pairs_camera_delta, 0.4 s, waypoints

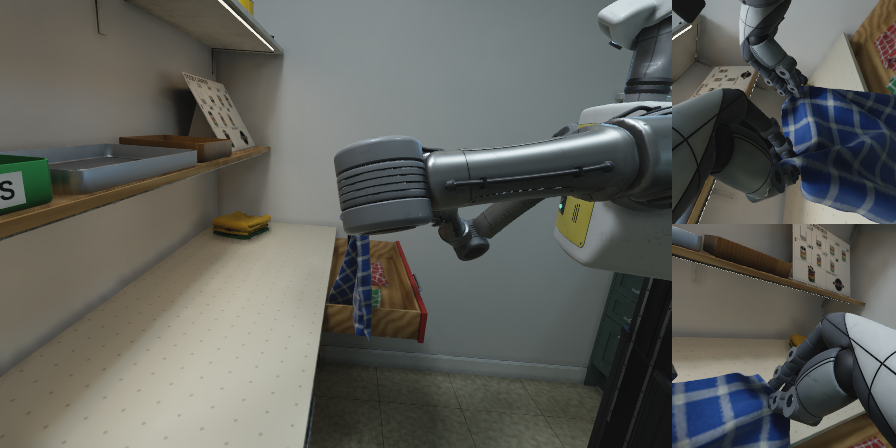R 60 -47 1033, -56 80 22, -61 -58 54, 0, tips 17 40 134, 24 55 136, 6 56 136, -11 51 132. L 59 -10 899, -60 71 37, 18 57 -81, 0, tips 18 -43 133, 24 -59 135, 6 -60 135, -11 -56 131. Base. Camera 1313, 7 -96 -26

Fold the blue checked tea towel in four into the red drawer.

R: position x=+0 y=+0 z=+1 thumb thumb_x=+1 thumb_y=+12 thumb_z=-3 index index_x=-2 index_y=-8 index_z=-3 middle middle_x=+0 middle_y=-5 middle_z=-3 ring ring_x=+0 ring_y=+0 ring_z=+0 | L: position x=+0 y=+0 z=+1 thumb thumb_x=+0 thumb_y=-6 thumb_z=-2 index index_x=-1 index_y=+4 index_z=-2 middle middle_x=+0 middle_y=+2 middle_z=-1 ring ring_x=+0 ring_y=-1 ring_z=+0 | base forward=+42 left=-10 turn_left=+6.5
